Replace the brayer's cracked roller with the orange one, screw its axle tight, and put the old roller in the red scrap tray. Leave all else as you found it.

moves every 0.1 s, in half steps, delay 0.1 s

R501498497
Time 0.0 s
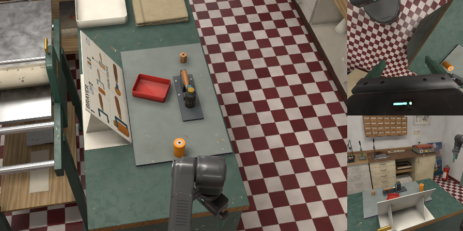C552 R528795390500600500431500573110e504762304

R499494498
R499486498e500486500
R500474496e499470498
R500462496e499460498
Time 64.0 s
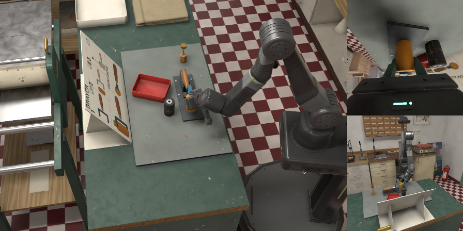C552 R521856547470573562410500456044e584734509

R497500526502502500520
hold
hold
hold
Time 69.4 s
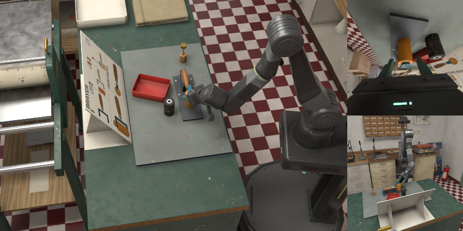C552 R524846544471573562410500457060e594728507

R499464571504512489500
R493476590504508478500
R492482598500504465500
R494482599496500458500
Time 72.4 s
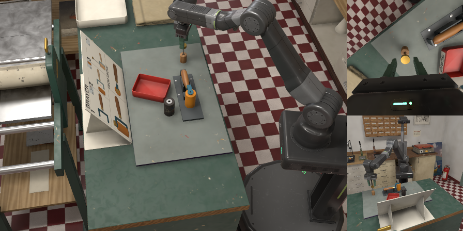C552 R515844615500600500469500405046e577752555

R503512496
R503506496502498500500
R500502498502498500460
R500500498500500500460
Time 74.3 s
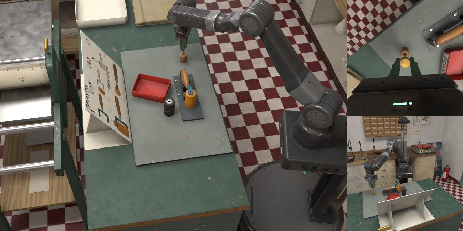C552 R515847615500600500469501405026e577753555

R503470496500470502500
R503446496498444500500
R501428496498424500500
R502420488500416500500
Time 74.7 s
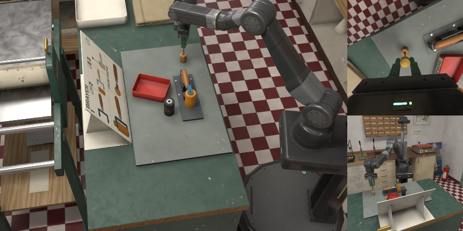C552 R515839615500600500501500400026e579750553

R503420474500416500500
R508434447498426498500
R511452419497434495500
R513468409497422495500
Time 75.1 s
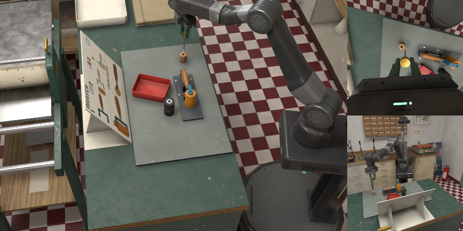C552 R516823606501600499557499418025e584742545

R513478411496408499500
R512482415496402501500
R512482417498400502500
R509482418498400502500
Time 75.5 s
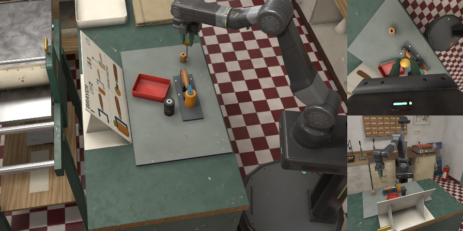C552 R518819587503600499597497475025e590734535

R509482418498400502500
R511482421498400502500
R511482419499402504500
R510482414499404504500
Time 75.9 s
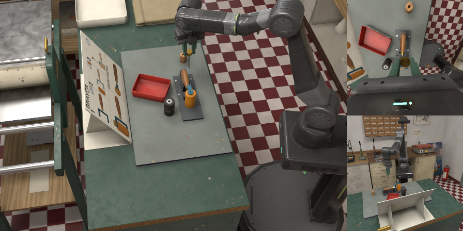C552 R520815569502600499587498549025e597728525

R510482412500408502500
R511486421500430502500
R511496433498456502500
R506512456498478500500
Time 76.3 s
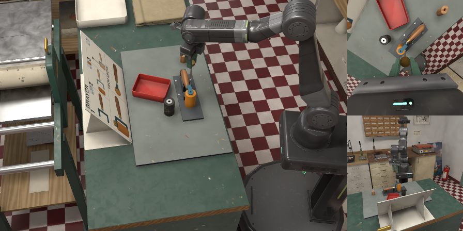C552 R522813551500600500544500590025e604724518

R502526480500492500500
R501530494
R502524498500500502500
R504514501
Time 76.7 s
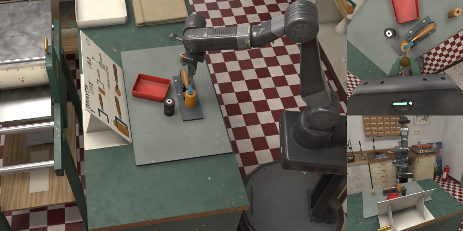C552 R522819547500600500537500593025e602724517

R504504501
hold
hold
hold
hold
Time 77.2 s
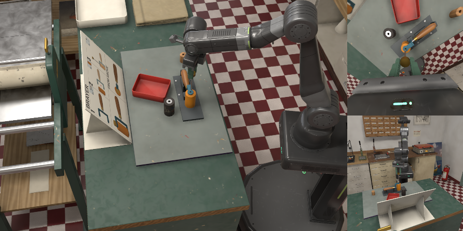C552 R522820547500600500538500593025e602724517

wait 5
R502506502
R501516504
R501520504
R502520500
R502522498
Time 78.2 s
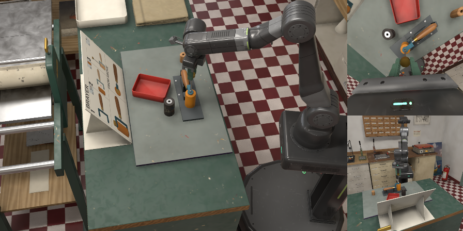C552 R522823548500600500538500593025e600725518

R502524498
R502528500
R502536500
R502548498
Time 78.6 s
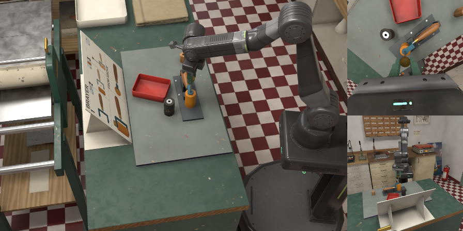C552 R522830548500600500538500593025e597727518

R502554498
R502548498
R502538498
R502528500
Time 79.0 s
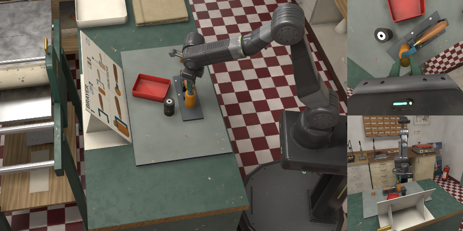C552 R522841548500600500538500593025e592730519

R502520500
R502510498
hold
hold
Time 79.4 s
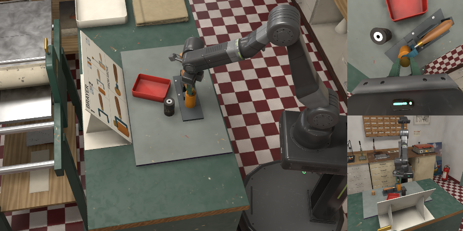C552 R522845548500600500538500593025e591730519

R502500498500546500500
R502500498500592500500
R502500498500608500500
R502500498500608500500
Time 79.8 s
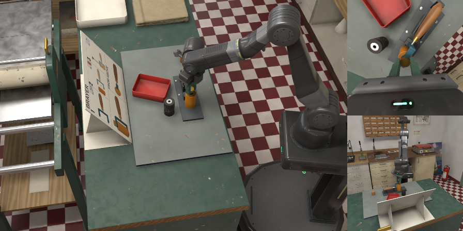C552 R522845548500600500580500559025e591730519

R502500498500608500500
R502500498500610500500
R502500498500610500500
R502500498500608500500
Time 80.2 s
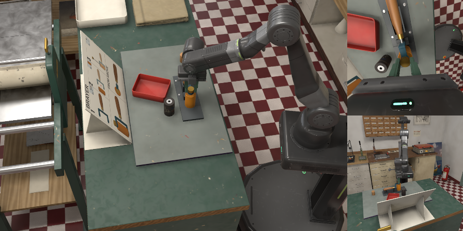C552 R522845548500600500598500481025e591730519

R502500498500608500500
R502500498500610500500
R502500498500610500500
R502500498500608500500
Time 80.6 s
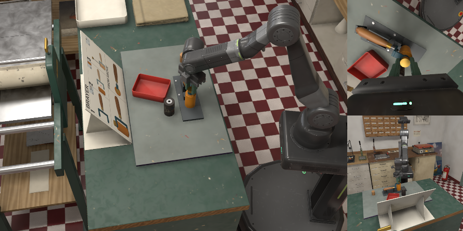C552 R522845548500600500552500415025e590730519

R502500498500608500500
R502500498500610500500
R502500498500610500500
R502500498500608502500
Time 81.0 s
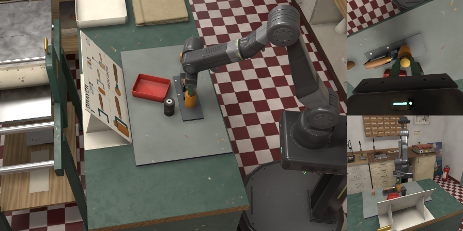C552 R522845548500600500472500404025e590731519

R502500498500608502500
R502500498500608500500
R502500498500608500500
R502500498500608502500
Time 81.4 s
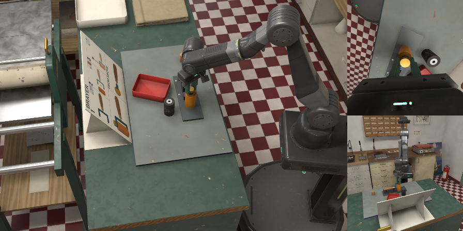C552 R522845548500600500411500455025e590731519

R502500498500608502500
R502500498500608500500
R502500498500608500500
R502500498500608502500
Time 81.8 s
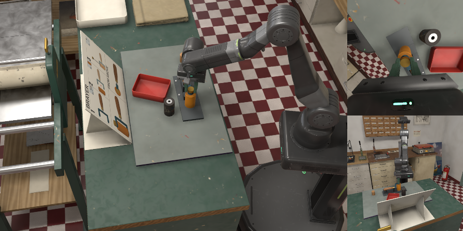C552 R522845548500600500407500536025e590731519

R502500498500608502500
R502500498500608500500
R502500498500608500500
R502500498500602500513
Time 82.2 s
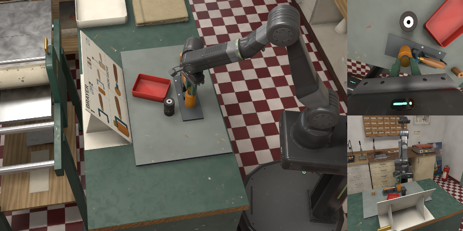C552 R522845548500600500464500593025e590731519

R502500498500568500500
R502500498500530500500
R502500498500510500500
hold
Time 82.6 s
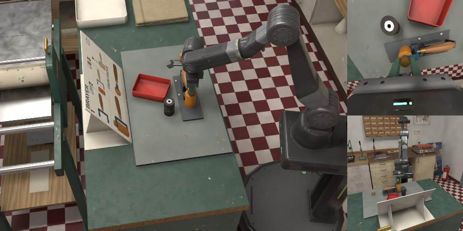C552 R522845548500600500496500600038e590731519

hold
R502498500
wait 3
R502498500500454500500
R502498500500408500500
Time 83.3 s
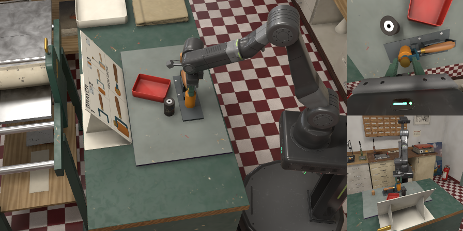C552 R522845548500600500491500600038e590731519

R502500498500394502500
R502500498500392502500
R502498500500392500500
R500498500500392500500
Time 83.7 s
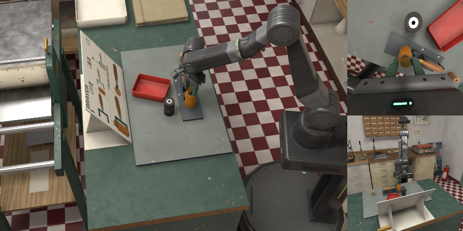C552 R522845548500600500421500561038e590731519

R500498500500392500500
R502498498500392500500
R502498498500392500500
R502500498500392500500
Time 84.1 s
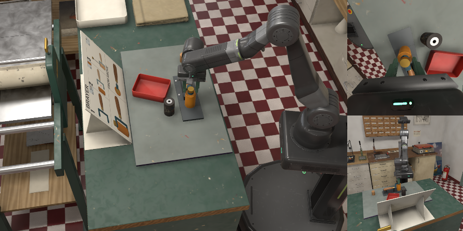C552 R522845548500600500401500483038e590731519

R502500500500392500500
R502498500500392500500
R502498500500392500500
R502498498500392500500
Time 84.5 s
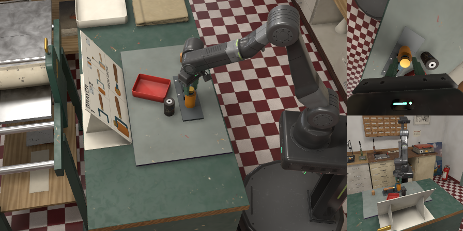C552 R522845548500600500446500416038e590731519

R502498498500392500500
R502498498500392500500
R502500500500392500500
R502500500500392500500
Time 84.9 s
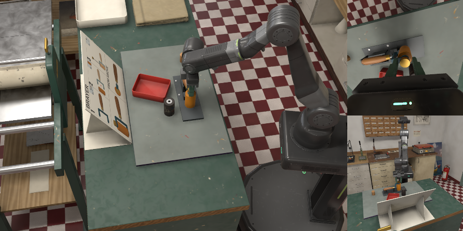C552 R522845548500600500526500403038e590731519

R502498500500392500500
R502498498500392500500
R502498498500394502500
R502498500500394502500
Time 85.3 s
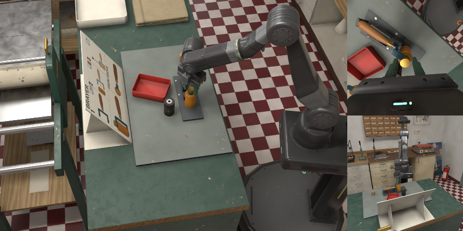C552 R522845548500600500589500454038e590731519

R502498500500392500500
R502500500502398500461
R502500498500432500500
R502498498500468500500
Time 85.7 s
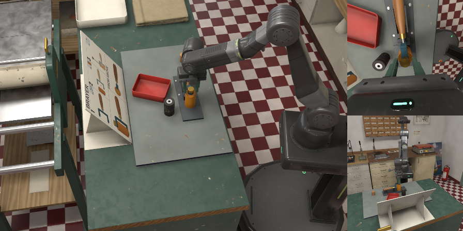C552 R522845548500600500596500528038e590731519

hold
hold
hold
hold
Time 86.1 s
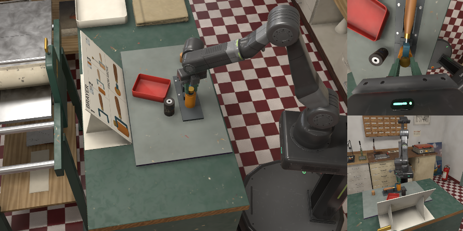C552 R522845548500600500593500536026e590731519

hold
hold
R502498500500546500500
R502498500500592500500
R502498500500606500500
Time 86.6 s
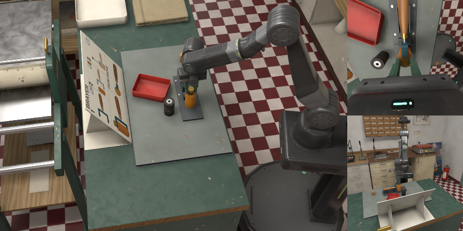C552 R522845548500600500600500502026e590731519

R502498498500608500500
R502498498500608500500
R502498498500608500500
R502498500500608500500
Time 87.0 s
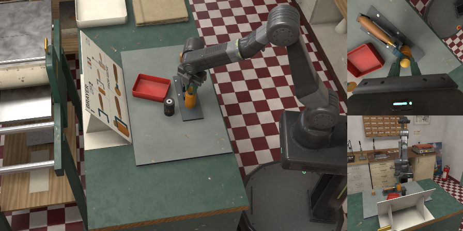C552 R522845548500600500569500428026e590731519

R502498500500608500500
R502498500500608500500
R502498498502608500500
R502498498502608498500
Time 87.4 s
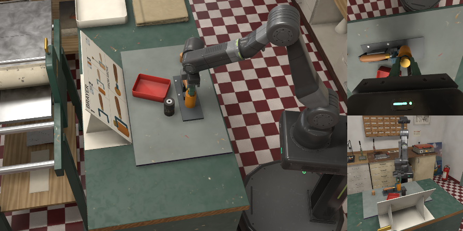C552 R522845548500600500493500400026e591730519

R502498500500608500500
R502498500500608500500
R502498500500608500500
R502498498500608500500
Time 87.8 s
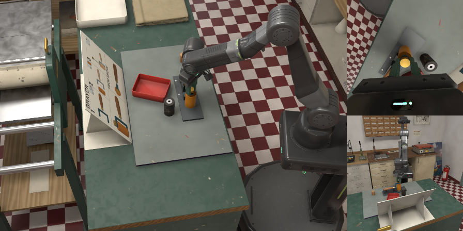C552 R522845548500600500422500438026e590731519

R502498498500608500500
R502498498500608500500
R502498498500608500500
R502498498500608500500
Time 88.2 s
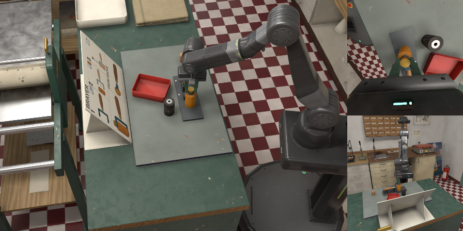C552 R522845548500600500401500516026e590731519

R502498498500608500500
R502498498500608500500
R502498500500608500500
R500498500500608500500
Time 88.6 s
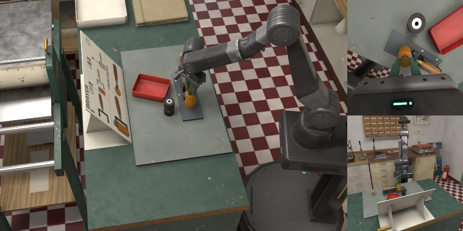C552 R522845548500600500445500584026e590731519

R500498498500602500513
R502498498500568500500
R502498498500530502500
R502498498500510502500
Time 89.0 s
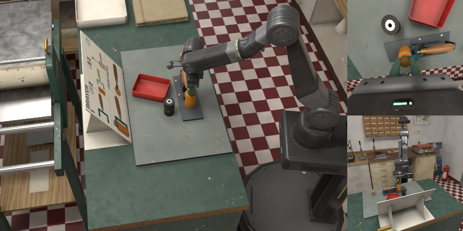C552 R522845548500600500494500600026e590731519

hold
hold
R502500500
hold
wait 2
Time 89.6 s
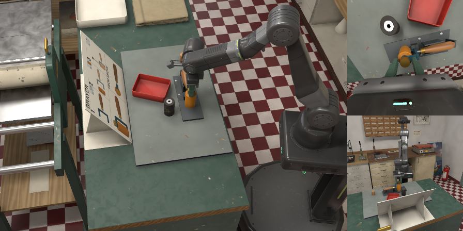C552 R522845548500600500496500600039e590731519

R502498500500454500500
R502498500500408500500
R502498498500394500500
R502498498500392500500
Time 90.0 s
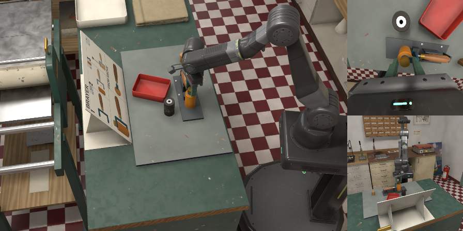C552 R522845548500600500444500583039e590731519

R502498498500392500500
R500498500500392500500
R500498500500392500500
R502500500500392500500
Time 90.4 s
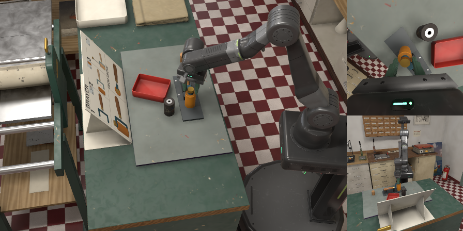C552 R522845548500600500401500514039e590731519

R504500499500392500500
R502498498500392500500
R502498500500392500500
R502500500500392500500
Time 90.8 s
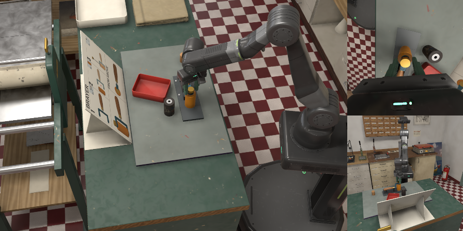C552 R522845548500600500423500436039e590731519

R502500498500392500500
R502498498500392500500
R502498500500392500500
R502498500500392500500
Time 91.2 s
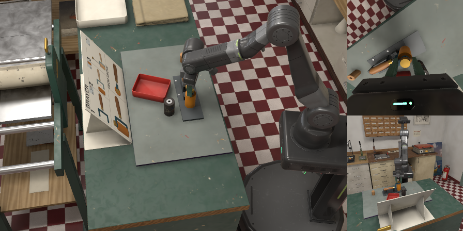C552 R522845548500600500495500400039e590731519

R502498500500394500500
R500498498500394500500
R502498498500392500500
R502500498500392500500
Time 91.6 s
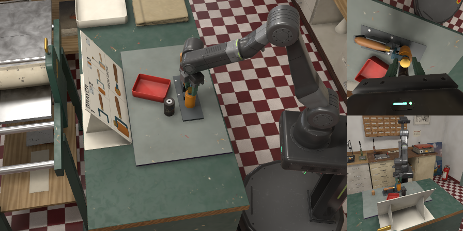C552 R522845548500600500570499429039e590731519

R502500500500392502500
R502498500500392502500
R502498500500392500500
R502498498502398500461
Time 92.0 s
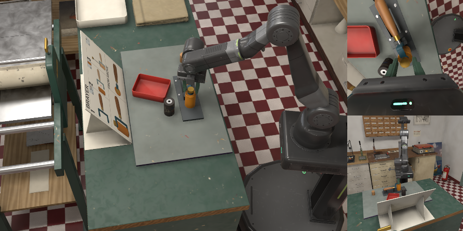C552 R522845548500600500600500504039e590731519

R502498498500432500500
R502498498500470500500
R500500500500490500500
hold
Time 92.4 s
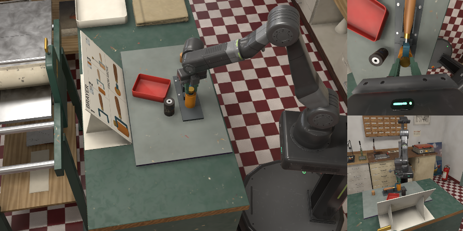C552 R522845547501600500593499536026e590731519

hold
R502500500
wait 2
R502500500500546502500
R502500500500592502500
